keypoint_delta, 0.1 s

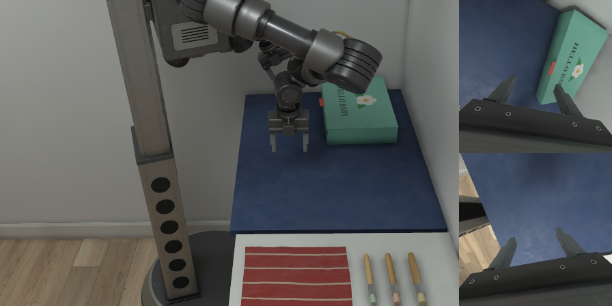R 91 940 1344, 0 99 10, 100 0 -9, 80. L 120 922 1744, 42 91 -3, 90 -42 -6, 78. Base. Camera 1093, -5 57 82, 100 9 0

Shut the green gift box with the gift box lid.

R500500500 L500500499504498500496502501 B500500500
